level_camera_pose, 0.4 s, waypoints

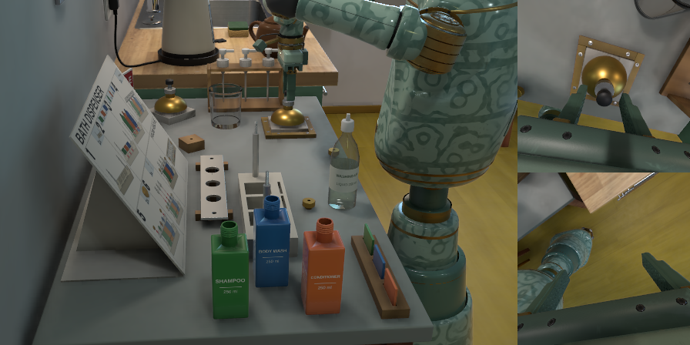R 334 389 1949, -1 100 0, 22 0 98, 110. L 85 546 1631, 0 100 0, -13 0 99, 49. Base. Camera 651, 0 43 90, 100 -1 0
R583597737499600500522500598110 L521636658500600500487500599049 B500500500

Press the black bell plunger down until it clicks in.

L521631658500600500487500599049
